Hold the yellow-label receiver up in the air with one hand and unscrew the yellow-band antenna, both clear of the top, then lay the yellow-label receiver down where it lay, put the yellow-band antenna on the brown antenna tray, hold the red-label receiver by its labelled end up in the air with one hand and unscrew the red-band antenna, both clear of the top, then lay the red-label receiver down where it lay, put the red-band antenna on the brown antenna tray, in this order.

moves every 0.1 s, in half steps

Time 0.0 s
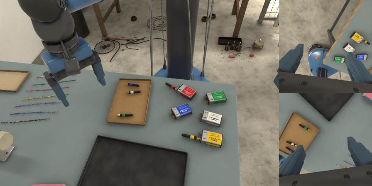C550 R451595330499600492420494440094e467553411 L572586316498600497400497494094e579553393

R500500500500500500460 L500500500500500500460
R506500500499500499460 L499502499500492500460
R513500498497502494460 L494504497500478500460
R523502496497504489460 L487508493501458501500
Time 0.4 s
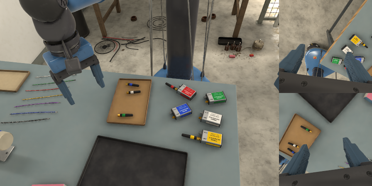C550 R453595330502600491420496441068e467553412 L571587315498600497402497482081e579553393

R534502496495506485460 L481514491501436501462
R542502496494508480460 L477518490501422501500
R546502494494508478473 L476520488503414503500
R548500495495508479500 L474520490503410503500
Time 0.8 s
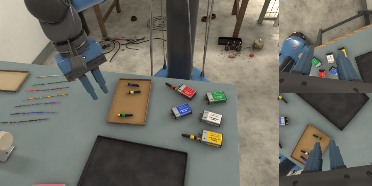C550 R462596328516598486416506445020e468554413 L566591313498600498430497429050e577551391

R548498495496508477500 L473520491501410501500
R547496497495508476500 L474520492501410501500
R545494498495510476500 L476520491501412501500
R547492500498508476500 L474522492501412501500
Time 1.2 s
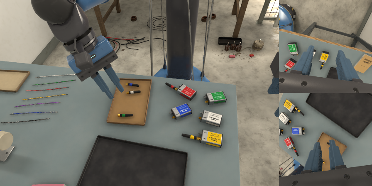C550 R473595328532593481415519451020e469555416 L560596311498600498491498400050e575550390

R545490498498508476500 L473522494501410501500
R545488498498508476500 L473520494501410501500
R544486500501508476500 L474520495501410501500
R543486501501508476500 L474520495501412501500
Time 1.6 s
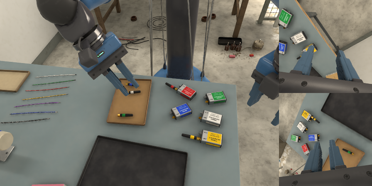C550 R483592327547586478417534456020e469556417 L554601309499600498557499418050e572549388

R541486503501508476500 L473520497501412501500
R541482503501508476500 L473520500501410501500
R540480504501508476500 L473520500501410501500
R540478504503508476500 L473520500501410501500
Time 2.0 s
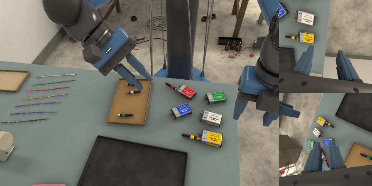C550 R492588328560576475422550462020e470557420 L548605309499600499596501473050e569548387

R538478506503508476500 L475520501501412501500
R536478506503506476500 L475522501501412501500
R534476504503506476500 L473522502500410500500
R527480503504506481500 L475520504501410499500
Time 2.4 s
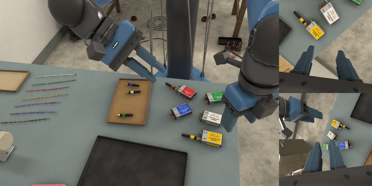C550 R500583329572565474430564467020e471558422 L542610309500600500591500541050e567547386

R517486505504504487500 L475520504500410500500
R509492503503502491500 L475518504500414500500
L476518505500418500500
L480514504500432500500
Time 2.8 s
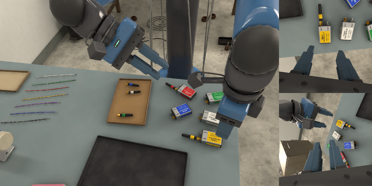C550 R501582329574562474433568469020e471558422 L537615310500600500549500587050e564545385

L486510503500454500500
R501500501 L493506502500474500500
L499502501499490501500
hold
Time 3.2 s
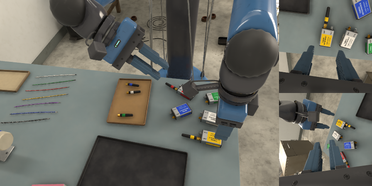C550 R501582329574562474433568469020e471558423 L535616310500600500533500594050e563545385

R500498500 L500498500500500500500
hold
hold
R500506500 L500506500
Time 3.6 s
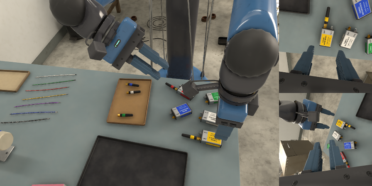C550 R501582329574562474433568469020e471558422 L535616310500600500533500594050e563545384

R500520500e500518500 L500520500e500518500
R501534501e500536500 L501534501e500536500
R501540501e500544500 L501540501e501544501
R500536500e500542500 L500536500e500542500
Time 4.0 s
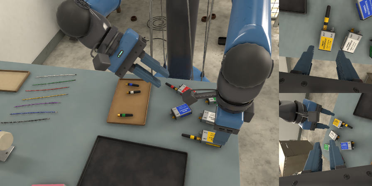C550 R502590329574562474433568469020e471564423 L535624310500600500533500594050e563551384

R500524500e500530500 L500524500e500530500
R500508500
hold
hold
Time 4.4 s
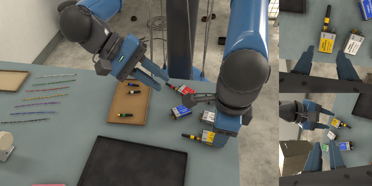C550 R502592329574562474433568469020e471568422 L535626310500600500533500594050e563555384

hold
hold
L497510500
L497520500
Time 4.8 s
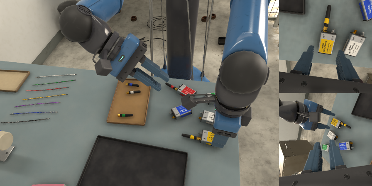C550 R502592329574562474433568469020e471568422 L535627310500600500533500594050e563555384

L499530501
L499536501
L499532501
L500522500500500500460
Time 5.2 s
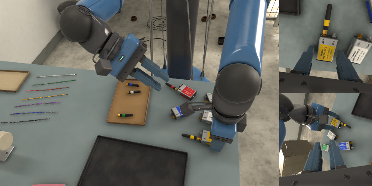C550 R502592329574562474433568469020e471568422 L535634311500600500533500594050e562553382

L500512500500500500460
L500506500500500500460
hold
L500500500500500500461
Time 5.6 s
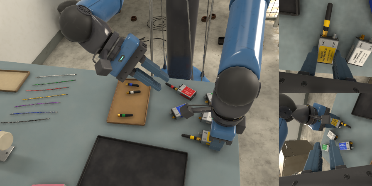C550 R502592329574562474433568469020e471568422 L535636310500600500533500594034e562552381

hold
hold
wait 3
L501486501
L500474503500500503500
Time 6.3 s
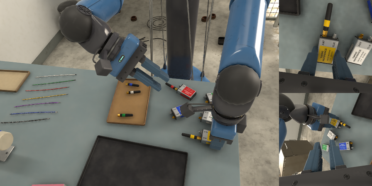C550 R501592329574562474433568469020e471568422 L535634310500600500533500594034e562553382

L496464507503500508500
L491460513508498512500
L487468520511496521500
L481476523512498528500
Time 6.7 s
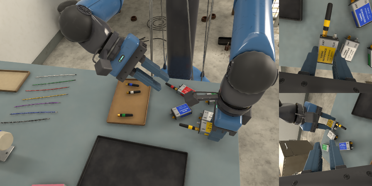C550 R501592329574562474433568469020e471568422 L532626314487599506531499595034e565556385

L478476526514498532500
L478472526514498535500
L478468526513500536500
L481466526511502535500
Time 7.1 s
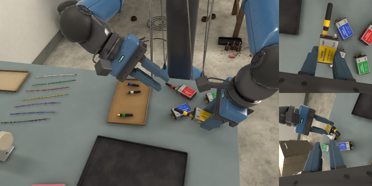C550 R502592329574562474433568469020e471568422 L527620320462591515532498595034e569558388

L484462523510502534500
L484462520508502532500
L489468515507502525500
L493478510503502517500
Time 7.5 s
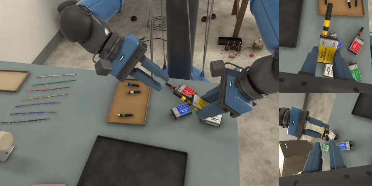C550 R502592329574562474433568469020e471568422 L525612324444580520533500594034e573560390

hold
L499498501
hold
hold
R504504498
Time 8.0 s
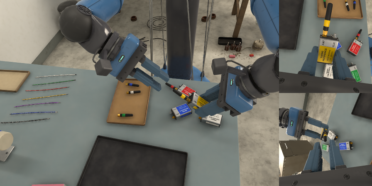C550 R502592329574562474433568469020e471568422 L524612324442579520534500594034e573561390

R511510497
R522516494501502499500
R528522491 L501500501501500501500
R528522491501502499500
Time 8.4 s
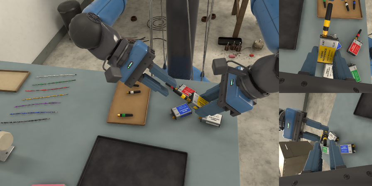C550 R507596327575561474433568470020e472568422 L524612324442579521534500594034e573560390

R527520492 L500498500
R520516494
R513508495
hold
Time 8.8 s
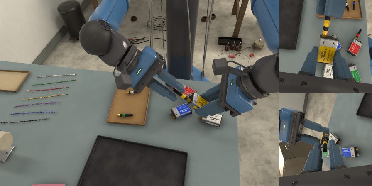C550 R511599326575561474433569471020e473568421 L524612324442579521534500594034e573560390

R500500500
R500500500500500500480
hold
hold
hold
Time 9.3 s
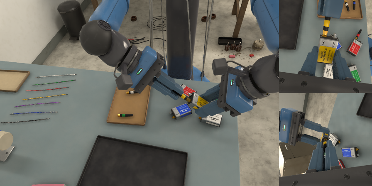C550 R511599326575561474434569471008e473568421 L524612324442579521533500594034e573560390

hold
hold
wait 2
R500500500464472513500
R500500500430444525500
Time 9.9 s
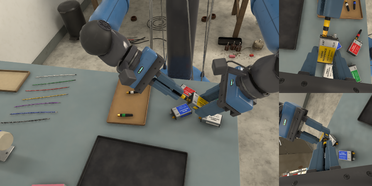C550 R511599326575561473435557449008e473568421 L524612324442579521533500594034e573560390

R499500501422436528500
R499500501419434528500
R500500500419434528500
R500500500419434528500
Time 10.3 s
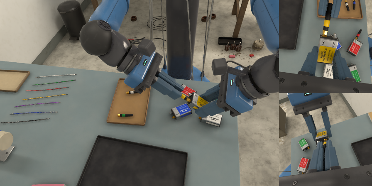C550 R511599326575561474468498405008e473568421 L524612324442579521533500594034e573560390

R500500500418434530500
R500500500420434530500
R500500500420434530500
R500500500419434528500
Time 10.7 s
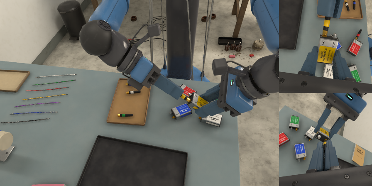C550 R511599326575561474522440423008e473568421 L524612324442579521533500594034e573560390

R499500501419434528500
R499500499419436528500
R500500500419434528500
R500500500418434530500
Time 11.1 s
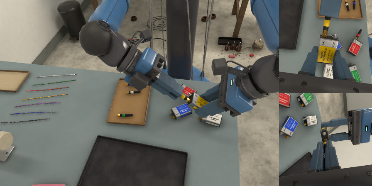C550 R511599326575561474561421491008e473568421 L524612324442579521533500594034e573560390

R500500500418434530500
R500500500419436528500
R500498500419436528500
R500498500419434528500
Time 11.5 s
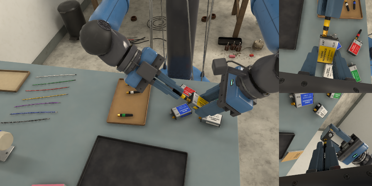C550 R511599326575561474560454565008e473568421 L524612324442579521534500594034e573560390

R500500500419434528500
R500500500419434528500
R499500501419434528500
R499498501419434528500
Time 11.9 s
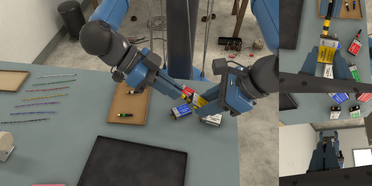C550 R510599326575561474520517597008e473568421 L524612324442579521534500594034e573560390

R497498500419434528500
R497498500419434528500
R497498500419436528500
R499498501419436528500
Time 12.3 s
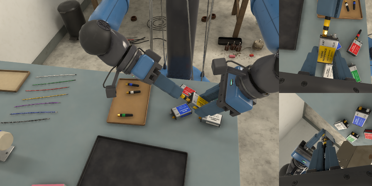C550 R510599326575561474466569564008e473568421 L524612324442579521534500594034e573560390

R497496500419434528500
R496496502423438527500
R496498502452462516500 L503500500
hold
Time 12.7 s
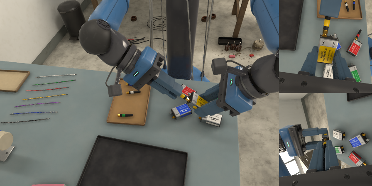C550 R510599326575561474440579513008e473568421 L524612324442579521534500594034e573560390

R497498500
hold
R497498500500500500510
R500498500503504500500
R500500500511510497500
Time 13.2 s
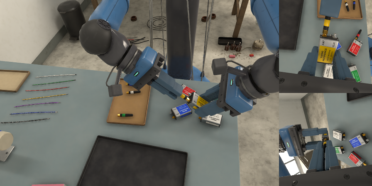C550 R510599326574561473441579516012e473568421 L524612324442579521534500594034e573560390

R500500500539532484500
R500500500567556475500
R500500500578564472500
R501500501581566472500
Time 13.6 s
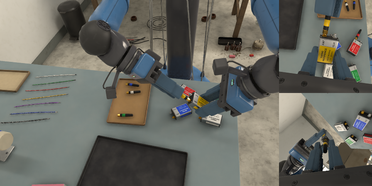C550 R510599326575561473473564572018e473568421 L524612324442579521534500594034e574560390

R501500501581566472500
R501498501580566473500
R500498500581566472500
R500500500581566472500
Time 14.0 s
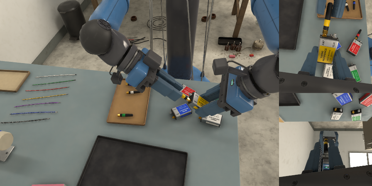C550 R510599326574561473527509596018e473568421 L524612324442579521534500594034e574560390

R500500500581566472500
R500500500580566470500
R500500500580566470500
R500498503581566472500
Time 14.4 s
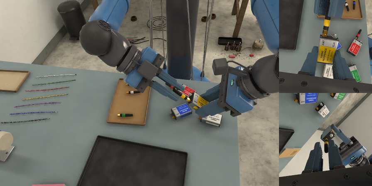C550 R510599326575561473563448557018e473568421 L524612324442579521534500594034e574560390

R500498503581566472500
R500500500581566472500
R500500500580566470500
R500498500580566470500
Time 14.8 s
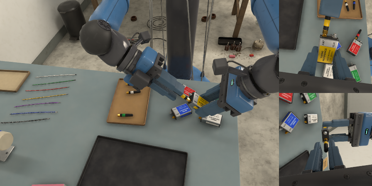C550 R510599326575561473558421481018e473568421 L524612324442579521534500594034e574560390

R500500500581566472500
R500500500581566472500
R500498500581566472500
R500498500581566472500
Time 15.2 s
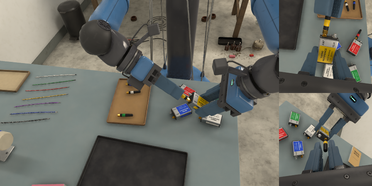C550 R510599326575561474515446417018e473568421 L524612324442579521534500594034e574560390

R500500500580566470500
R500500500580566470500
R500500503581566472500
R500498503580566473483
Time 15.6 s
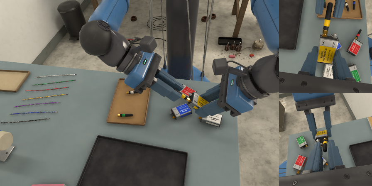C550 R510599326575561474462507408018e473568421 L524612324442579521534500594034e574560390

R500498500580566473500
R500500500574562473500
R500500500543536483500
R500500500504504498500
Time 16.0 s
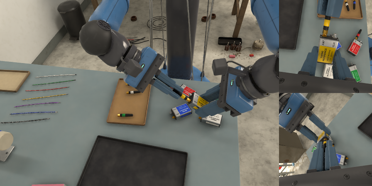C550 R510599326575561473439548437007e473568421 L524612324442579521533500594034e573560390

R500498500464470513500
R500500500434446524500
R500500500422436528500
R500500500419434528500
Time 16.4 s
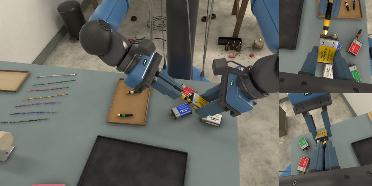C550 R510599326575561474468498405007e473568421 L524612324442579521533500594034e573560390

R500500500419434528500
R500500500419434528500
R500500500419434528500
R500500500419434528500
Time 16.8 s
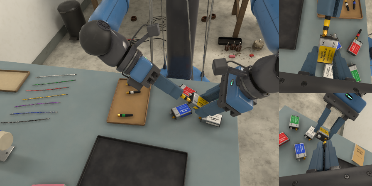C550 R510599326575561474522440423007e473568421 L524612324442579521534500594034e573560390

R500500500419434528500
R500500500419436528500
R500500500419436528500
R500500500419434531500
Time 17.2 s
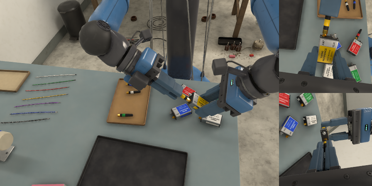C550 R510599326575561474561421491007e473568421 L524612324442579521534500594034e573560390

R500500500419434531500
R500500500419434528500
R500500500419434528500
R500500500419434528500
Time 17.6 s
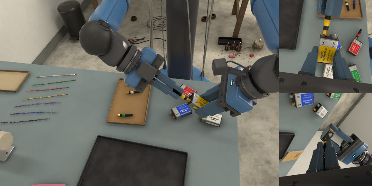C550 R510599326575561474560454565007e473568421 L524612324442579521533500594034e573560390

R500500500419434528500
R500500500419436528500
R499500501419436528500
R499498501419434528500
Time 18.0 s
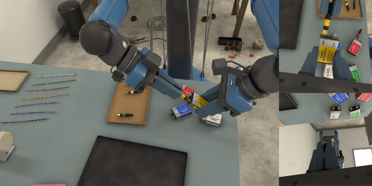C550 R510599326575561474520517596007e473568421 L524612324442579521534500594034e573560390

R497498500419434528500
R497498500419434528500
R497498500419436528500
R497498500419434528500
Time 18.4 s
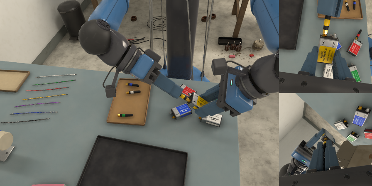C550 R510599326575561474467569564007e473568421 L524612324442579521533500594034e573560390

R497498500419434528500
R497498500424440525500
R497498500454464517500
R497498500483488506500
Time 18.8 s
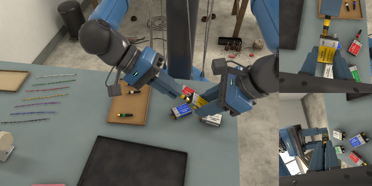C550 R510599326575561474440579514007e473568421 L524612324442579521533500594034e573560390

hold
R497498500
R497498500501502499510
R500500500504504498500
R501500499511510497500
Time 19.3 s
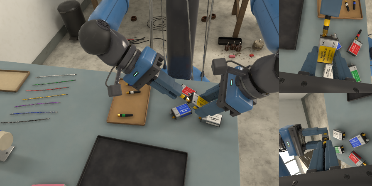C550 R510599326575561474441579515013e473568421 L524612324442579521533500594034e573560390

R501500499539532487500
R501500501566554476500
R501500501578564472500
R500500500581566472500
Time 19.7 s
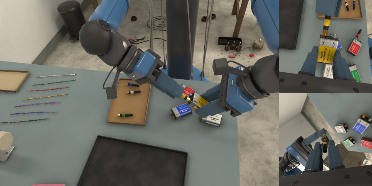C550 R510599326575561474467569565017e473568421 L524612324442579521534500594034e574560390

R500498500581566472500
R500498500581566472500
R500500500581566472500
R500500500581566472500
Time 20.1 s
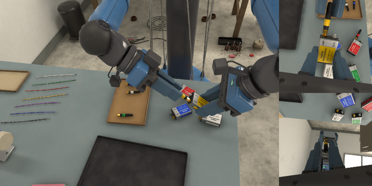C550 R510599326575561474520517597017e473568421 L524612324442579521534500594034e574560390

R500498500581566472500
R500498503580566473500
R500498503580566473500
R500500500580566470500
